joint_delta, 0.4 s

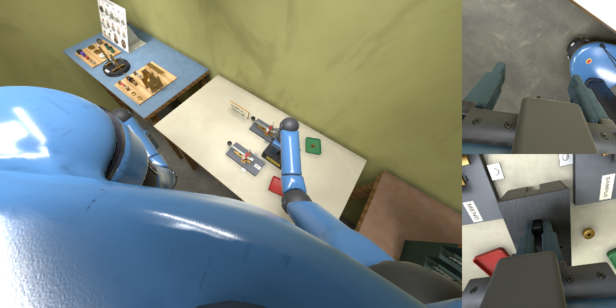R joints -18 22 77 0 -99 -55, 547 -61 87, 0 0 -100, 96 -29 0, 13. L joints 60 15 95 0 -110 -60, 300 596 123, 0 0 -100, 0 -100 0, 94. Torso joints 801. Base. Camera 88 23 855, 40 16 -90, 38 -93 0

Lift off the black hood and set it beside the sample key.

R499500488500512501514 B500500500
